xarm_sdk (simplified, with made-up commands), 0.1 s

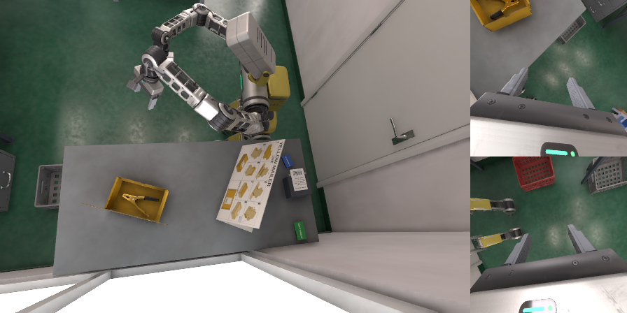R 489 -94 122, 0 32 -95, 100 2 1, 73. L 536 179 367, 28 15 -95, 59 -81 5, 78. Base. Camera 383 690 1268, -20 -28 -94, -98 6 19
right.set_servo_cartesian([489.4, -94.1, 122.3, 179.6, -18.9, 91.1])
right.set_gripper_position(565)
left.set_servo_cartesian([536.3, 178.6, 367.1, 177.2, -18.1, 37.1])
left.set_gripper_position(603)
base.move(0.0, 0.0, 0.0)

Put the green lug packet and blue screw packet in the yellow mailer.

right.set_servo_cartesian([489.6, -94.2, 122.2, 179.6, -19.0, 91.1])
left.set_servo_cartesian([536.3, 178.7, 367.3, 177.2, -18.1, 37.1])
base.move(-9.6, 0.0, 0.5)
